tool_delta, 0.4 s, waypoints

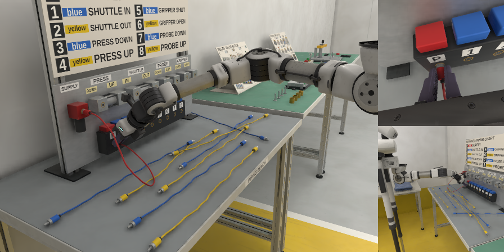R -248 404 1009, -60 71 37, 52 0 85, 14. Base. Camera 488, -1 33 94, 100 3 0

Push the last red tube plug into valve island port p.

R500500498500500500486 B500500500
